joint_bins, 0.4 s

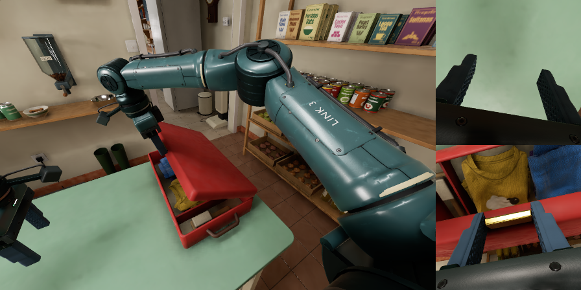R joints 111 4 -111 62 109 -94 -43, 545 -55 233, 2 -23 -97, 100 9 0, 50. L joints 109 54 -108 114 99 -83 -28, 415 228 168, 0 0 -100, -100 -8 0, 70. Torso joints 376. Base. Head -26 35. Camera 109 -38 521, 73 -35 -58, -43 -90 0

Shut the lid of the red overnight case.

123 122 127 124 125 129 131 109 128 128 128 128 128 128 128 162 128 128 128 128 128 128
